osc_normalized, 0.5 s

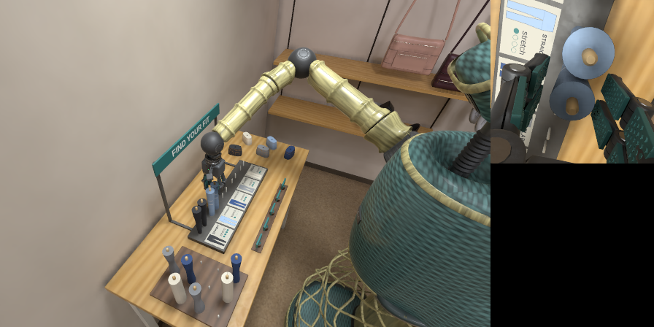R 747 -88 164, 1 0 -100, 100 -8 1, 56. Camera 413 579 963, 21 -71 -67, -95 -32 4

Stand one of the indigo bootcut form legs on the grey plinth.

[-0.072, 0.095, 0.473, 0.000, 0.000, 0.000, 0.01]
